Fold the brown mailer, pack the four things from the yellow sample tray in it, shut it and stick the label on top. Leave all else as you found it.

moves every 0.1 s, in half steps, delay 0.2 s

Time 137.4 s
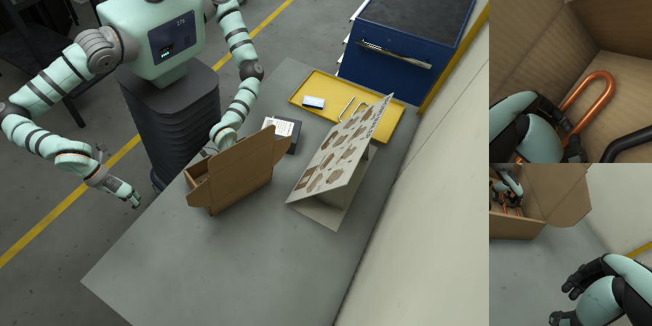C554 R420698358500600500591500459026t512520605i518558605m503559605e338660406 L492738396496600507454492589000t516468590i515451591m505462552e510682483

Lt500502500i500498500
Lt501502500i500498500
Lt500503500i499497500
Lt499509500i499492500m500501504
Lm500500505
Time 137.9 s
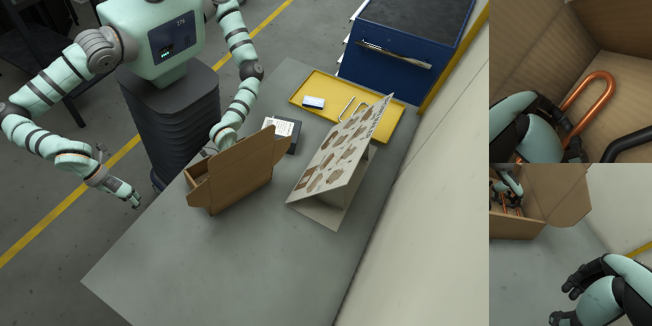C554 R420698358500600500591500459026t512520605i518558605m503559605e338660406 L492738396496600507454492589003t516471591i515449591m505462553e510682483

Lt498507500i499492501m500500505
Li499494501m500500505
L501472503m500501504
L501428503m500501504e521476494
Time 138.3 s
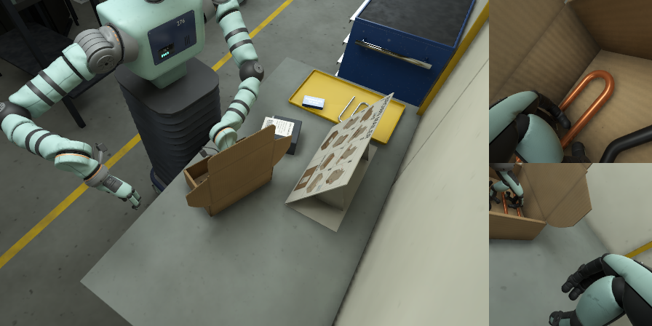C554 R420698358500600500591500459026t512520605i518558605m503559605e338660406 L492738396496600507454492589015t515479591i514441591m505462557e510682483

L501396504i500502500
L499384504
L509396511502498501500
L525416525500496500500
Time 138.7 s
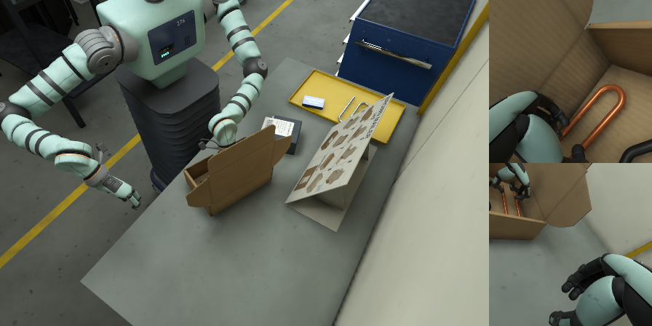C554 R421698358500600500591500459026t512520605i518558605m503559605e338660406 L493722396496600507454492589016t514480591i514439592m505463562e515677482

L550444546500494500500i500501500
L574476569501492498500e561504556
L589494582501492498500
L594500586500492500500
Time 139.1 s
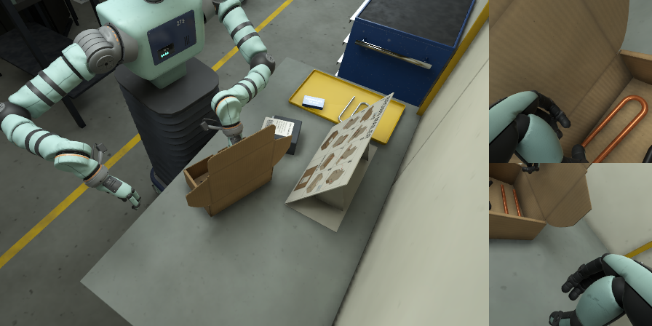C554 R420698358500600500591500459026t512520605i518558605m503559605e338660406 L500707403496600506451492587015t514480591i514441591m505463562e525675489

L593502588500490500500
L593500588501490498500
L594500586501490498500
L596502587501490498500
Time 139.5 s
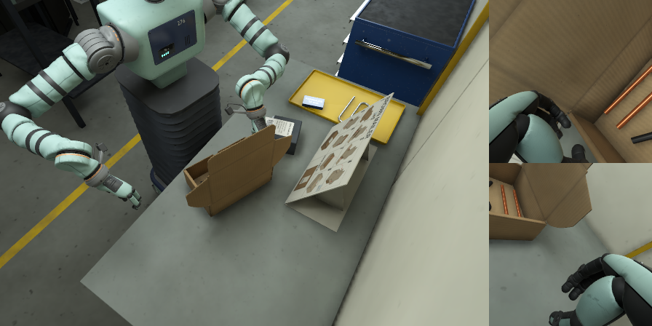C554 R421698358500600500591500459026t512520605i518558605m503559605e338660406 L523707423496600505445494583015t514480591i514441591m505463562e538678509

L596502585500490500500
L598502581500488500500
L599502575499488497500
L603502572499488497500
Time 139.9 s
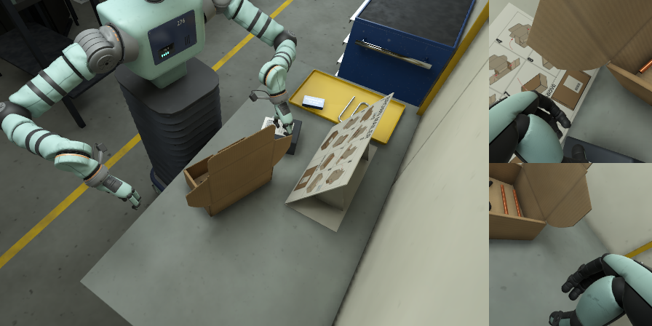C554 R420698358500600500591500459026t512520605i518558605m503559605e338660406 L541708439497600504439495579015t514480591i514441591m505463562e544676530

L605502571499488497500
L605502571499488497500
L603502570499488497500
L604502568499488497500
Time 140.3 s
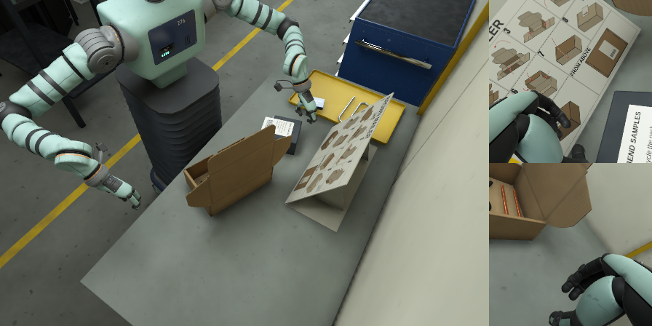C554 R420698358500600500591500459026t512520605i518558605m503559605e338660406 L564709454498600503432496574015t514480591i514441591m505463562e547672546

L604502566499488497500
L604504566499488497500
L605506564499488497500
L606508562499488497500
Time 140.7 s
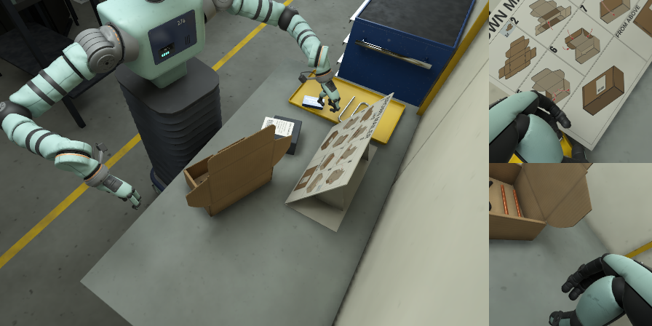C554 R421698358500600500591500459026t512520605i518558605m503559605e338660406 L591710470499600502425498567015t514480591i514441591m505463562e547668555

L606510562499488497500
L603512559497488497500
L581528548499492497500
L544558527501496498500
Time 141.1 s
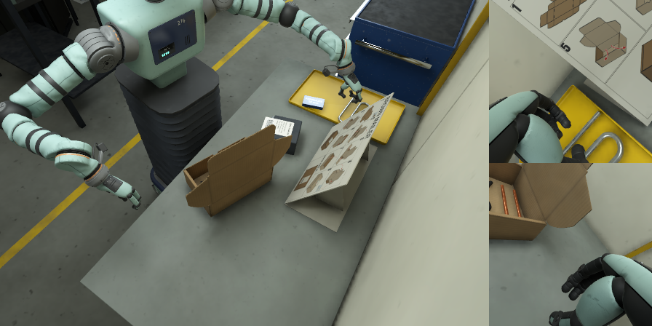C554 R421698358500600500591500459026t512520605i518558605m503559605e338660406 L611713482499600500421499561015t514480591i514441591m505463562e548666553

L516558509
L502530501
L496506499
hold
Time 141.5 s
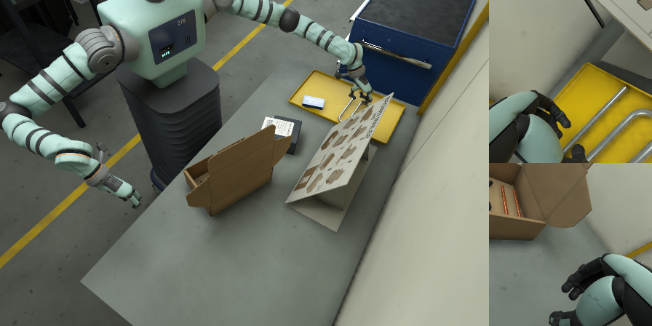C554 R421698358500600500591500459026t512520605i518558605m503559605e338660406 L621723487499600500419499558015t514480591i514441591m505463562e547670549

hold
hold
hold
L496498499
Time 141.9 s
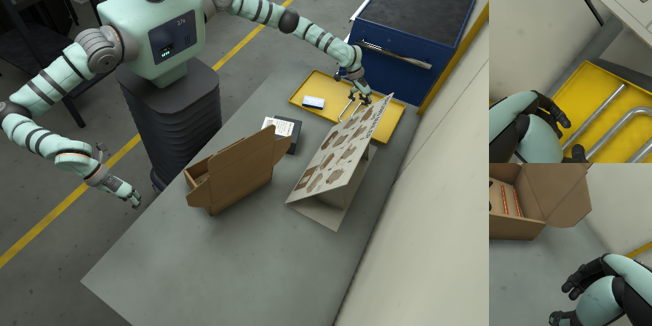C554 R421698358500600500591500459026t512520605i518558605m503559605e338660406 L620724487500600500419500558015t514480591i514441591m505463562e547670549

hold
hold
hold
L499522497
L500546494
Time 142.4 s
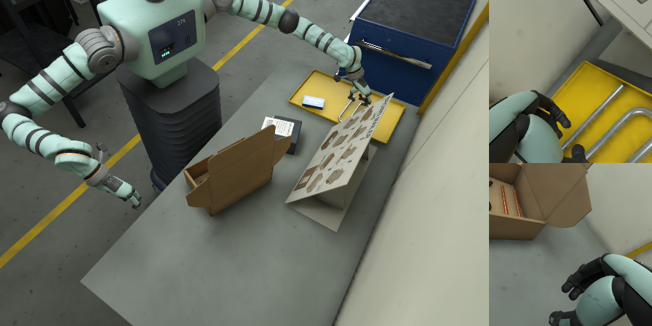C554 R421698358500600500591500459026t512520605i518558605m503559605e338660406 L620724487500600500419500558015t514480591i514441591m505463562e547670549

L499548496
L499540497
L500536500
L497530501
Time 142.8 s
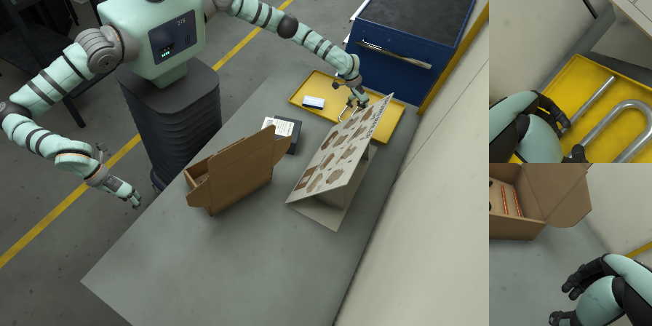C554 R421698358500600500591500459026t512520605i518558605m503559605e338660406 L620735486499600500419499559015t514480591i514441591m505463562e546674544

L497516501
hold
hold
hold
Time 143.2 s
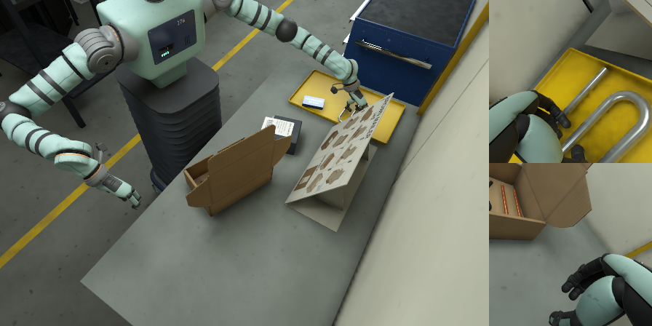C554 R420698358500600500591500459026t512520605i518558605m503559605e338660406 L620737485499600500419499559015t513480590i514441591m505463562e545676542

Lt501498500i500502500
Lt502495500i501505500
hold
Li501505500
L499506504499500497500i500505500
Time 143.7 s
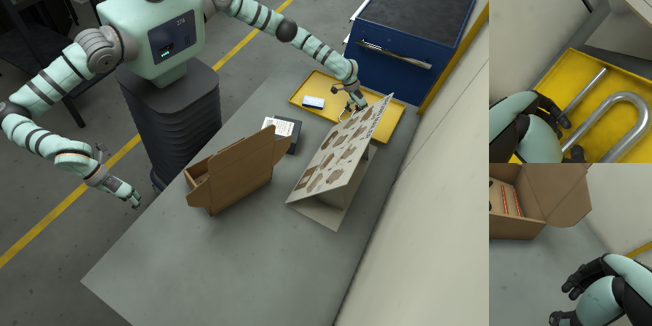C554 R420698358500600500591500459026t512520605i518558605m503559605e338660406 L620737485499600500419499559010t513477590i515445591m505463562e545676542

Lt500499500i500504500
Lt499504500i500504500
Li500504501
Li501504501
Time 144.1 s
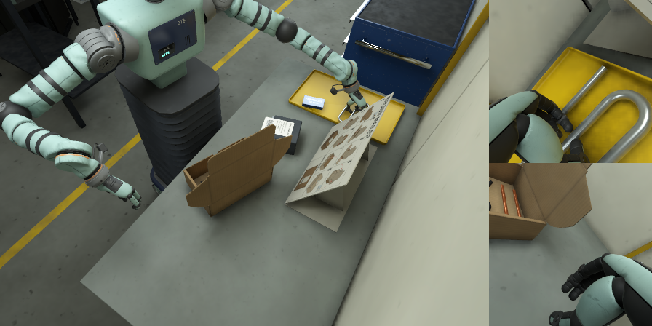C554 R421698358500600500591500459026t512520605i518558605m503559605e338660406 L620738485500600500419500559005t515474590i515450591m505463562e545676542

Li500504501
Lt500501500i500504500
Lt501499500i500501499
Lt501494498i501504497m500500498
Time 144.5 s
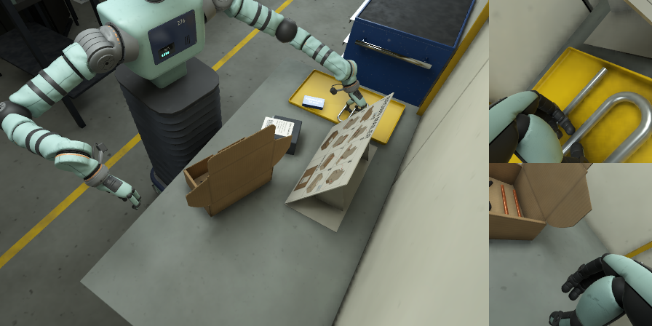C554 R421698358500600500591500459026t512520605i518558605m503559605e338660406 L620738485500600500419500559006t514478590i516455591m505463562e545676542

Lt501490497i501507495m500500497
L499498502t501490496
Lt501490497i502509496m500500497
hold
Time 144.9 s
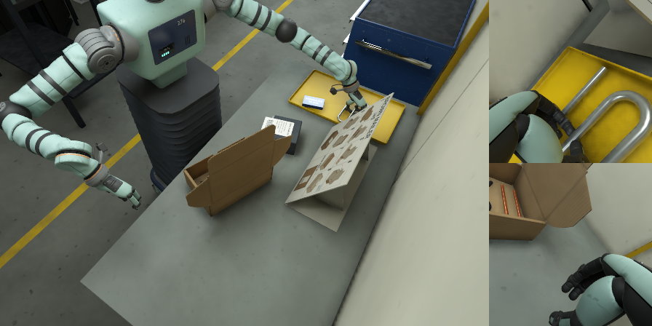C554 R421698358500600500591500459026t512520605i518558605m503559605e338660406 L620739486500600500419500559002t515474590i516456590m505463560e545676542

Li502510495m500500497
Lt501491496
L499498502
L499490502m500500498
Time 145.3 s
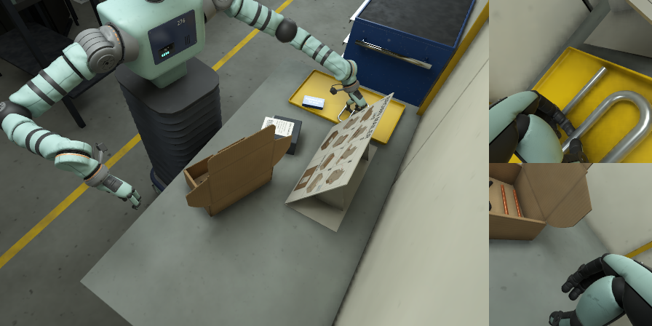C554 R421698358500600500591500459026t512520605i518558605m503559605e338660406 L620738486500600500419500559001t515474590i516457591m506463556e545676542

L499478502
L499464502
L495454503i502510493m500500498
L485438506500502500500
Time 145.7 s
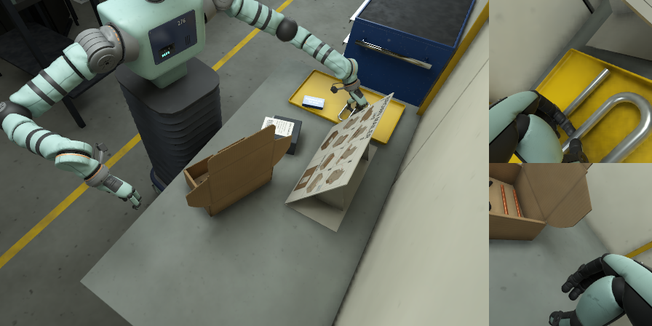C554 R421698358499600500591500459026t512520605i518558605m503559605e338660406 L620733486500600500419500559001t515473590i516457592m506463555e545675544

L469428511499506502500
L438434522501512503500
L410446531503518503500
L394454534503520505500
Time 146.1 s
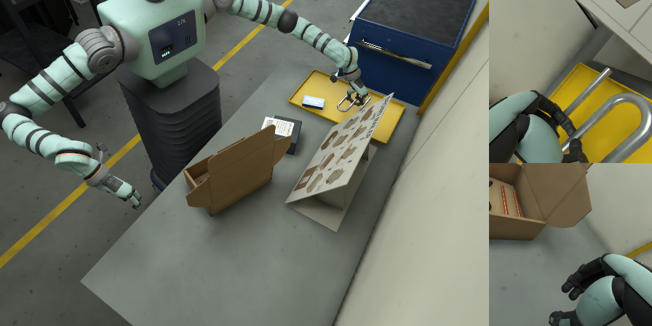C554 R421698358500600500591500459026t512520605i518558605m503559605e338660406 L611720489500600501423500563001t514473590i516457592m506463553e545670557

L389458529503520505500
L391464510503518505500
L396470489503516505500
L401476461503512505500
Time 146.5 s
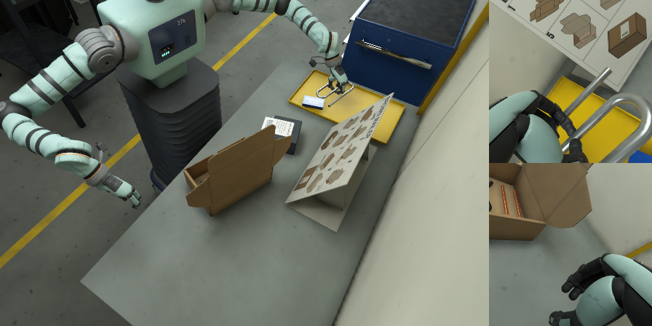C554 R421698359500600500591500459026t512520605i518558605m503559605e338660406 L587712493499600503432498573001t514473590i516457592m506463553e541662575

L404482441501510504500
L406484427501508503500
L406484420501506503500
L407486419499506502500
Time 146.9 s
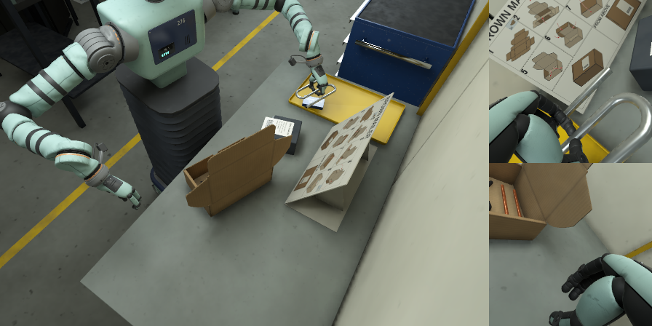C554 R421698358499600500591500459026t512520605i518558605m503559605e338660406 L569709481498600504437496577001t514473590i516457592m506463553e543663571

L407486419499506502500
L409484419499506502500
L409486419499506502500
L409488417502506501500
